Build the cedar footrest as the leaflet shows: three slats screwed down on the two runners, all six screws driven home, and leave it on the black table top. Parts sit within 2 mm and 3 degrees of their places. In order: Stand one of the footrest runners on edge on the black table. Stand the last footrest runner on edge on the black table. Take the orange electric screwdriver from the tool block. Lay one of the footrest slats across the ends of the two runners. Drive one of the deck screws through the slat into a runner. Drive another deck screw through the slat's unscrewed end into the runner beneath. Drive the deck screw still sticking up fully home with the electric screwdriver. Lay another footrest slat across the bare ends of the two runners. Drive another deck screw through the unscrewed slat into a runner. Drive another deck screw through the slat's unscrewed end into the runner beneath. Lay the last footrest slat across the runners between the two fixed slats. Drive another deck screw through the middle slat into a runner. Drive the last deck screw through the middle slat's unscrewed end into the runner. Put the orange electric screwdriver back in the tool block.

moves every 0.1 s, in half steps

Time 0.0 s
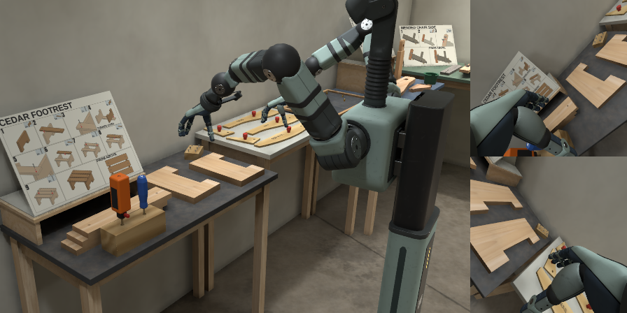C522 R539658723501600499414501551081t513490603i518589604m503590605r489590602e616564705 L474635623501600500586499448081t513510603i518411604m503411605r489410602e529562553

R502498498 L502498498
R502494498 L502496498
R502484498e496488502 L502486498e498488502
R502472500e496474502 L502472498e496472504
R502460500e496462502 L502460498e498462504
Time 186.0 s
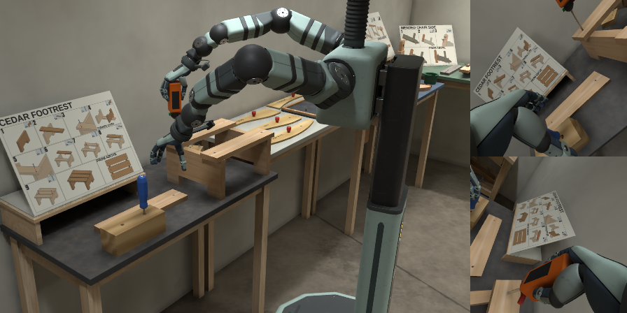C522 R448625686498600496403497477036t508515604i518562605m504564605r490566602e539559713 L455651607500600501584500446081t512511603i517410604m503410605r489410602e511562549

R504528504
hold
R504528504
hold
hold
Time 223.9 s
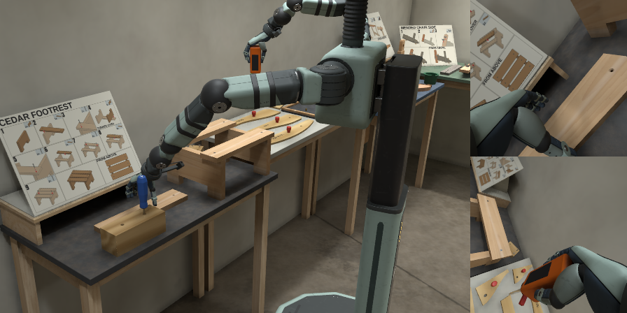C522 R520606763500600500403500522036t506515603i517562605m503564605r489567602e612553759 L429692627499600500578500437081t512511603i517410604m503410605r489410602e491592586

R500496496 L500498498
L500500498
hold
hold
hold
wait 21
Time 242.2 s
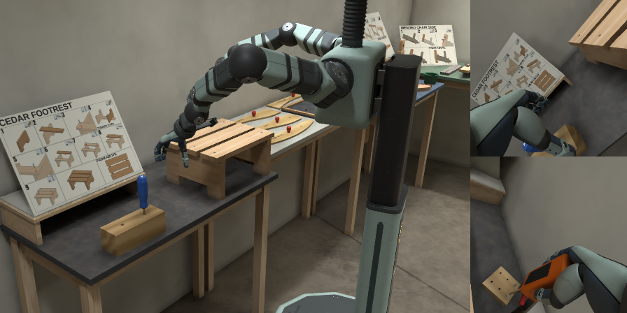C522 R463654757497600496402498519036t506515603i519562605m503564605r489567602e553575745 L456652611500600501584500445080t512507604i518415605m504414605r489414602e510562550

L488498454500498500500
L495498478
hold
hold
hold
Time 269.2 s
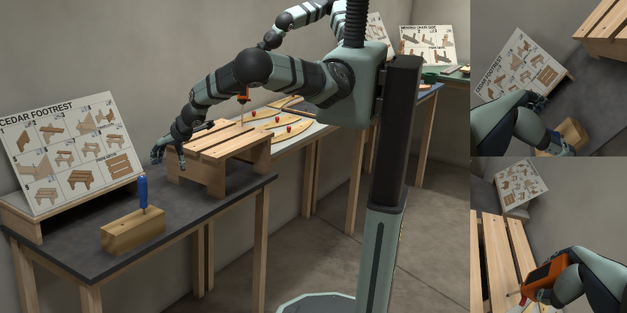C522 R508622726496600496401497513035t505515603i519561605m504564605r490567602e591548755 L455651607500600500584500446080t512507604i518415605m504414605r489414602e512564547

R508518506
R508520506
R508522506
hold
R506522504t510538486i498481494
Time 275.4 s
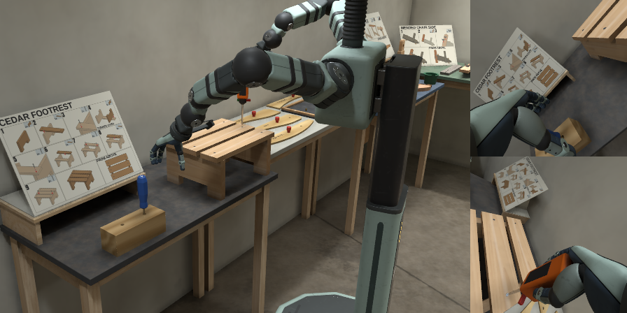C522 R508621726497600496401498514036t508515604i517562605m504564606r489566602e591548755 L454651607500600500584500446080t512507604i518415605m504414605r489414602e512564547

R500462502
R500472502
R500484502
Rt506537486
hold
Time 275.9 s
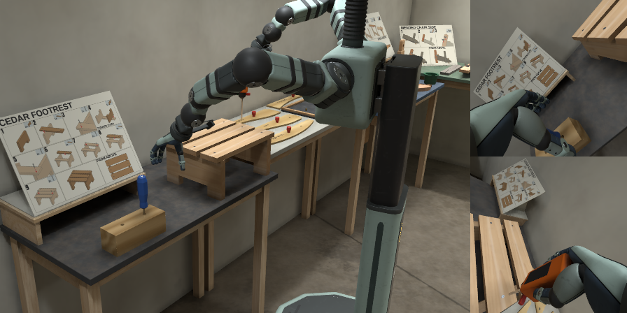C522 R507616727497600496401498514036t507515604i517562605m503564605r489566602e592546754 L454651607500600500584500446080t512507604i518415605m504414605r489414602e512564547

hold
hold
hold
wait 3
R502482498t505537486r501495500 L504482500
R504464498 L504464500
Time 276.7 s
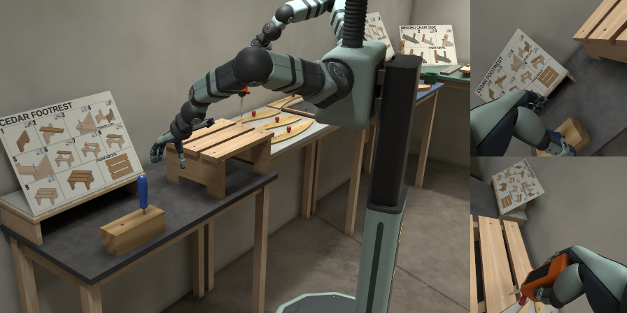C522 R507614727497600496401497514036t506515604i517562605m503564605r489567602e593545754 L454649607500600500584500446080t512507604i518415605m504414605r489414602e513563547

R504456498 L504458498
R504460498 L504462498
R504474500 L502476500
L502492500
hold
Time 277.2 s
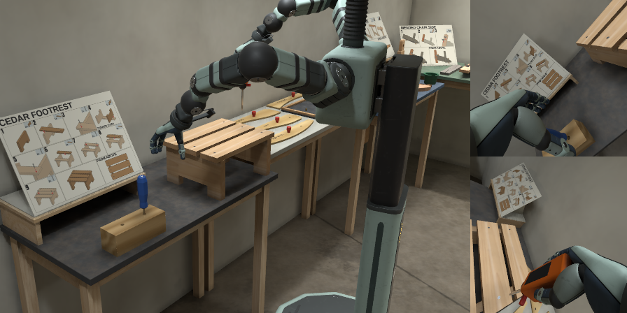C522 R507607727497600496401497514036t506515604i517562605m503564605r489567602e595542752 L455643607500600500584500446080t512507604i518415605m504414605r489414602e515560546

hold
hold
hold
B500502502
B501509510
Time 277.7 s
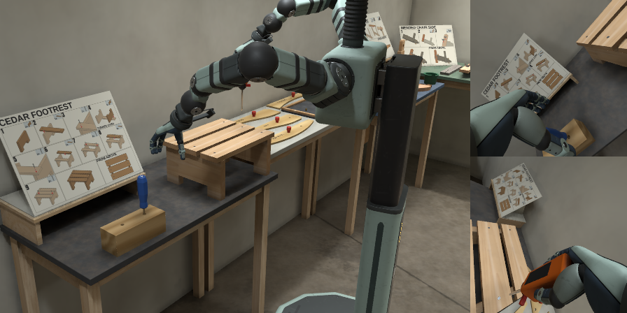C522 R507608726497600496401497514036t506515603i517562605m503564605r489567602e594542752 L455642606500600500584500446080t512507604i518415605m504414605r489414602e515560545

B502519521
Rt505537487 B503529532
B503537542
B503545551
B503551558
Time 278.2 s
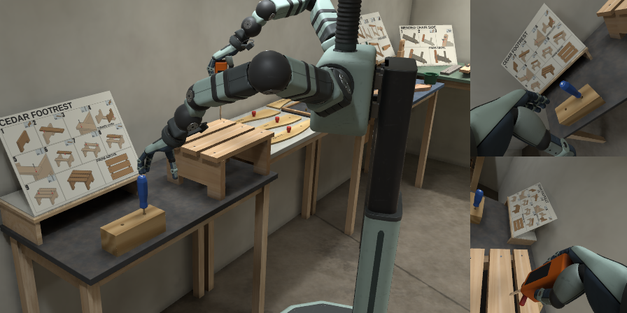C522 R485608693498600496400498498036t506515604i517562605m503564605r489567602e571542735 L452643566500600500592500460080t512507604i518415605m504414605r489414602e521561519

B503556562
B503558565
B504560568
B504559567
Rt505536488 B503558565
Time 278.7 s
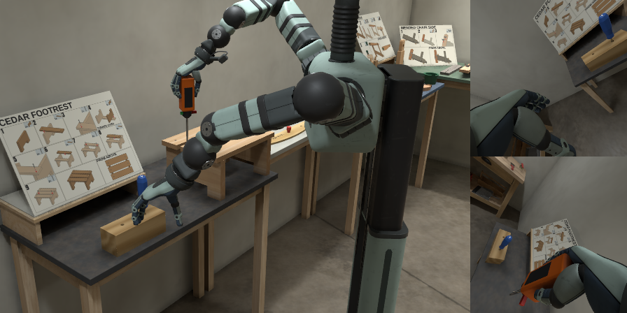C522 R463608632499600496404498473036t506515604i517562605m503564605r489567602e536542695 L462643501500600500599500484080t512507604i518415605m504414605r489414602e540560473

B503553560
B503548555
B503541547
B502533538
B502525528
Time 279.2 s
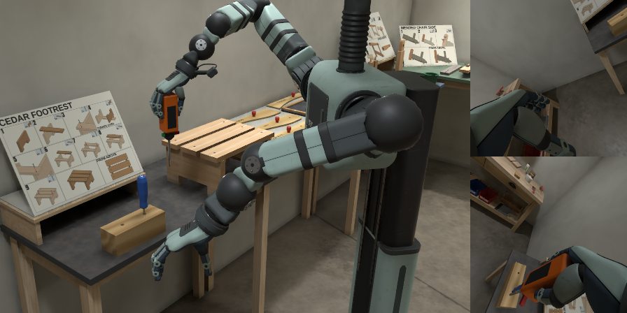C522 R457607585499600496410498456036t506515604i517562605m503564605r489567602e516543659 L481643457500600500600500502080t512507604i518415605m504414605r489414602e564560442

B502515517
hold
hold
hold
hold
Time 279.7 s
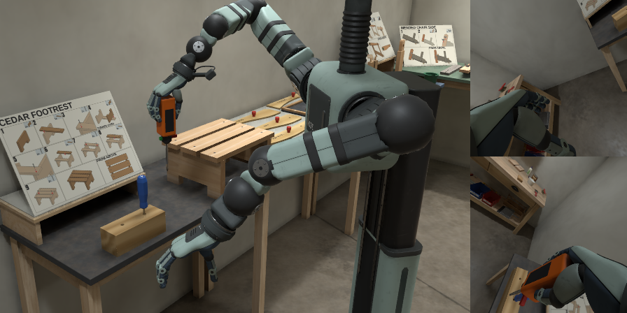C522 R456608582500600495411497455036t506515604i517562605m503564605r489567602e514543653 L482642454500600500600500504080t512507604i518415605m504414605r489414602e567560438

hold
hold
hold
hold
hold
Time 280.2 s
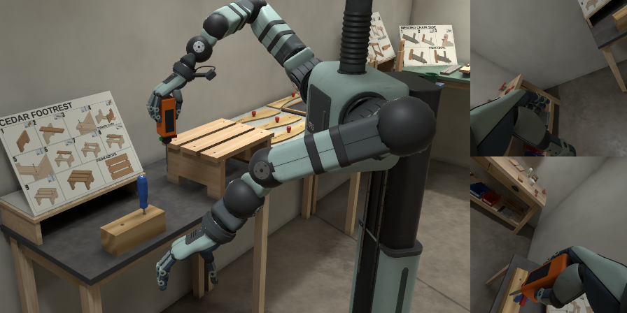C522 R457608581500600495411498454036t506515604i517562605m503564605r489567602e513542652 L483643453500600500600500504080t512507604i518415605m504414605r489414602e567560438

R496504504500508500500
R486514500498516500500
R476524497498526500500t504536487r501494499
R468532497498534500500
R466536497498538500500
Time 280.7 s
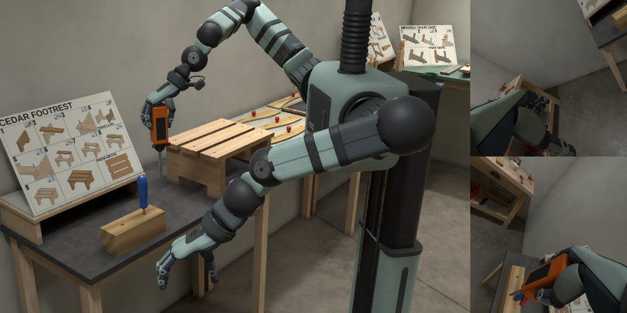C522 R450614580499600494403498475036t505515603i517562605m503564605r489567602e509542646 L483643453500600500600500504080t512507604i518415605m504414605r489414602e567560438

R466536499498538500500t505537487m501488497
R466534499498536500500
R466534499498536500500
R466536499500538502500
R466536497500538502500
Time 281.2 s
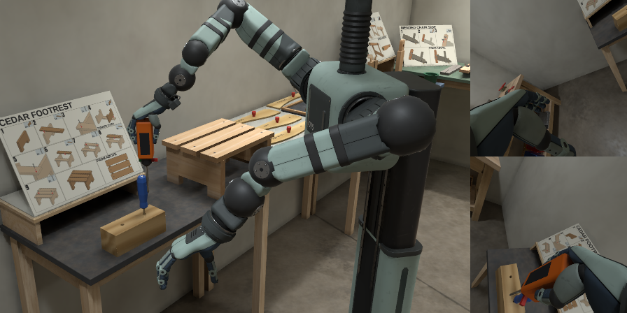C522 R440625579497600494401498511036t505515603i517562605m504564606r489567602e499543631 L483643453500600500600500504080t512507604i518415605m504414605r489414602e567560438

R466536497500538500500
R466534499500538500500
R468534499500536500500
R468534499500536500500e470542441
R466536499500536502500
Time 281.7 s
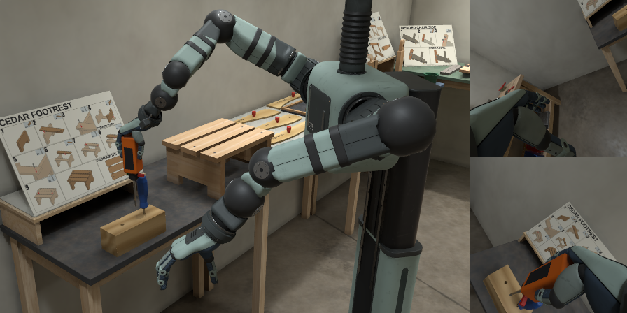C522 R430636578495600495411498545036t505515603i517562605m504564606r489567602e491551614 L483643453500600500600500504080t512507604i518415605m504414605r489414602e568560438

R466536499500538502500
R466534501500538500500
R468534499500534500500
R478526499500526500500
R488514502500518500500
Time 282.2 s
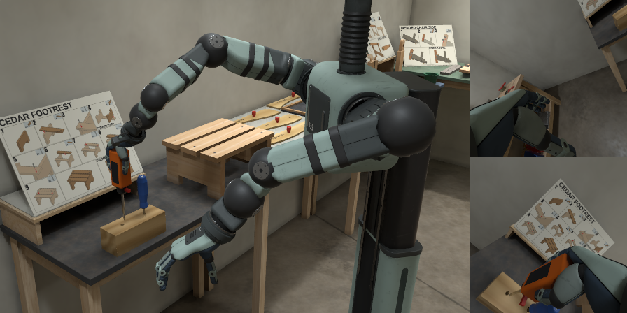C522 R421645577494600497428498570036t505515603i517562605m504564606r489567602e487564597 L482643453500600500600500504080t512507604i518415605m504414605r489414602e568560438

R496504504500510502500
R500498504
hold
hold
R502500500t505534489i500481495m500489497r500495499
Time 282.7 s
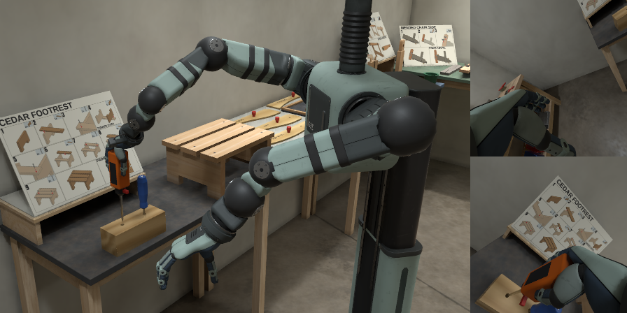C522 R420646577493600497430497572036t505515603i517562605m504564606r489567602e486566595 L483643453500600500600500504080t512507604i518415605m504414605r489414602e568560438

R502506500t505531491i500483496m500490498
R502516500t504528493i500485496m500491498r500496499
R502528502t504526493i500486496m500492498
R502540502t503525494
R502550502t503524494i499487497r500497500
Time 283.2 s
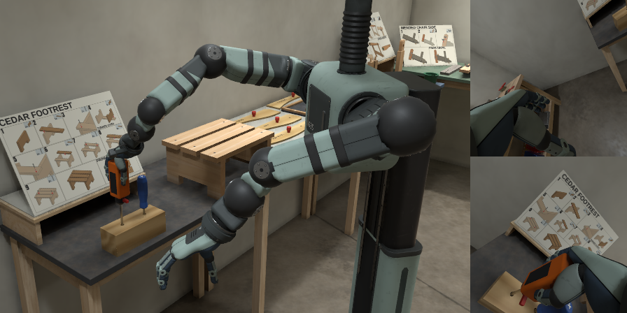C522 R420654577493600497430497572036t506515604i519562605m504565606r489567602e486570594 L483643453500600500600500504080t512507604i518415605m504414605r489414602e568560438

R502552502t503523495i499488497m500493498
R502546502
R504532502t503522495
R504516502
hold
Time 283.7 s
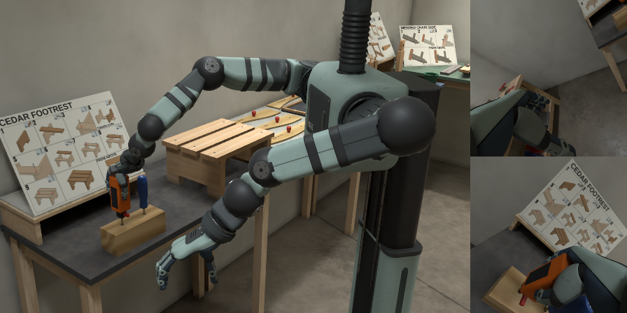C522 R420664577493600497430497572036t506514604i518562605m504565606r489568602e485578592 L483643453500600500600500504080t512507604i518415605m504414605r489414602e568560438

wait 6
R502496504t501511498i500494499m500497499r500498500
Rt500499500i500499500m500499500r500499500
Ri500501500m500501500r500501500
hold
Rt500501500i500501500m500501500r500502500
R504498502t500499500i500501500m500501500r500502500
Rt500496500i500505500m500505500r500506500
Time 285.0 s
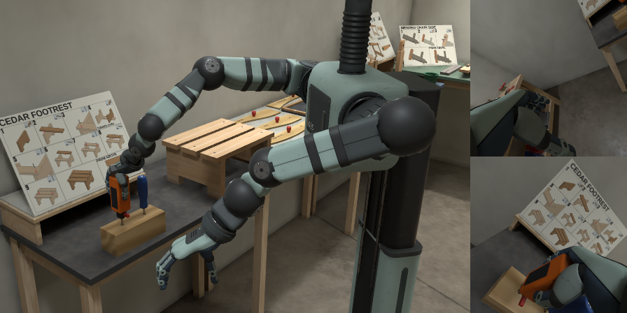C522 R420664577493600497430497572041t506512604i519564605m504566606r489570602e485578592 L483643453500600500600500504080t512507604i518415605m504414605r489414602e568560438

Rt504492501i499510500m500508500r501510500
Rt507488501i499512500m500510500r501511500
Ri499511500m500510500r501510500
Rt503492500i500509500m500509500r500508500
Rr500504500
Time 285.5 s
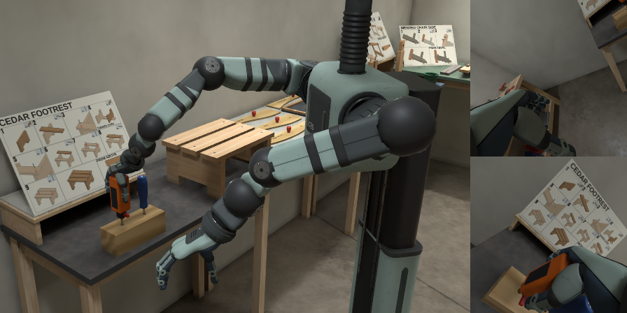C522 R420664577493600497430497572069t512499605i518580606m504580606r489584602e485578592 L483643453500600500600500504080t512507604i518415605m504414605r489414602e568560438

Rm500502499r500501500
Rr500498500
R502488502
R502472502r500497500
R504450504
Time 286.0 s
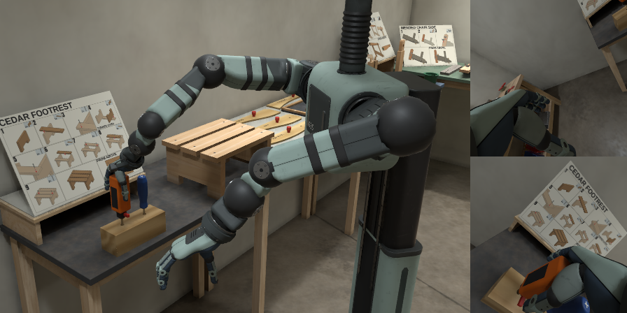C522 R420661577493600497430497572074t512496604i518583606m504582605r489584602e485576592 L483643453500600500600500504080t512507604i518415605m504414605r489414602e568560438

R504430504r500499500
R504416504t501500500
R504412502e516444499
R510418504e520440497
R524428507e524438503
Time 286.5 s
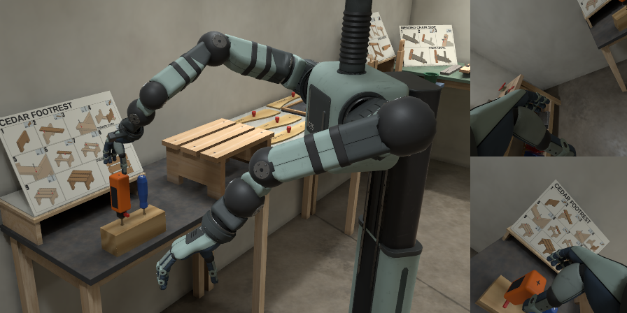C522 R421640577493600497430497571073t513496604i518583606m504582605r490583602e488560594 L483643453500600500600500504080t512507604i518415605m504414605r489414602e568560438

R544444512e526436513
R567462518e531432521
R573478519e527446523
R557488516e517468519
R534492509
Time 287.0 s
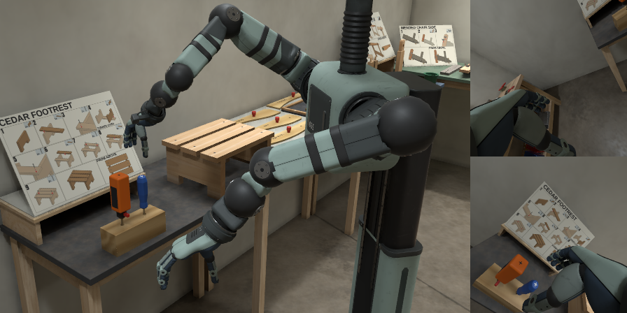C522 R436630581493600497430497572073t513496604i518583606m504582605r490583602e496544600 L483643453500600500600500504080t512507604i518415605m504414605r489414602e567560438

hold
R502500502
hold
hold
hold
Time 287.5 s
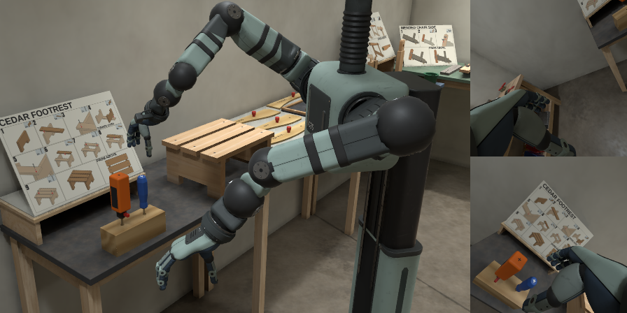C522 R437630581494600497430497572073t513496604i518583606m504582605r490583602e496544601 L483643453500600500600500504080t512507604i518415605m504414605r489414602e567560438

hold
hold
hold
hold
hold
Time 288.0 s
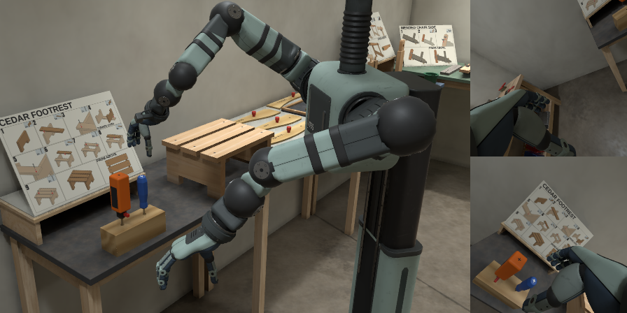C522 R437630581494600497430497572073t513496604i518583606m504582605r490583602e496544601 L483643453500600500600500504080t512507604i518415605m504414605r489414602e567560438

hold
hold
hold
hold
hold
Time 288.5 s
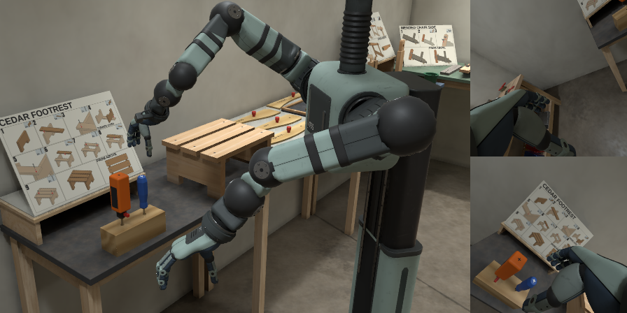C522 R437630581493600497430497572073t513496604i518583606m504582605r490583602e496544601 L483643453500600500600500504080t512507604i518415605m504414605r489414602e567560438

done
